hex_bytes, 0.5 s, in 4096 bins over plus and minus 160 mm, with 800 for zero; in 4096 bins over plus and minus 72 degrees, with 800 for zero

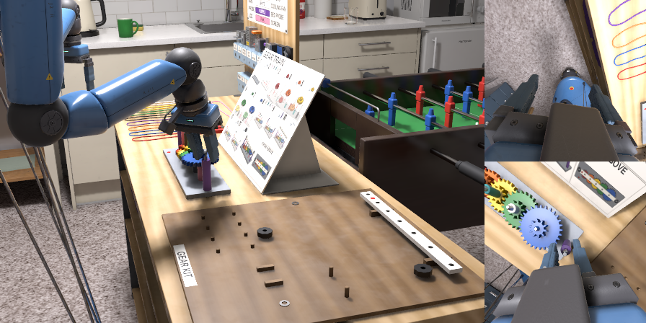R -91 423 1246, 15 94 31, 90 0 -44, 29. L -517 370 1759, 0 100 0, 95 0 -32, 94. Base. Camera 524, -1 34 94, 100 3 0

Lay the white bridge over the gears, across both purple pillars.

8969B65F58217D27A1961800800800800800800000800800800
